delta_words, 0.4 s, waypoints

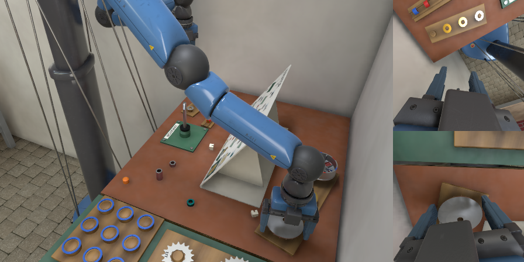R 226 666 459, 0 100 0, -98 0 20, 94. L -40 529 1146, 1 100 0, -90 1 -44, 49. Base. Camera 704, 1 62 79, 100 -1 0

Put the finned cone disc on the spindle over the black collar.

R right 2 away 8 L right 0 B500500500
